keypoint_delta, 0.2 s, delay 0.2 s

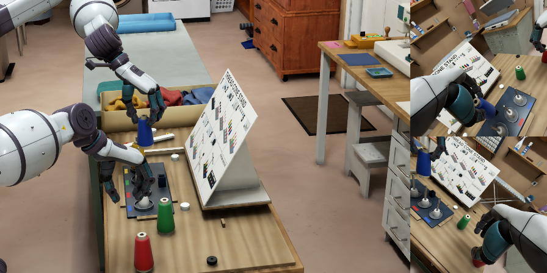R -212 786 1402, 0 100 0, 93 0 36, 35, tips 21 30 153, 34 85 155, 9 86 155. L -197 724 1743, 1 100 0, -96 1 28, 28, tips 22 -34 153, 34 -82 154, 9 -82 154. Base. Camera 971, -1 41 91, 100 2 0

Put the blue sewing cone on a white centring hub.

R500500500504500501496500498t500500500i500500500 L495496405513500494484500502t501485496i499508498m500508497 B500500500
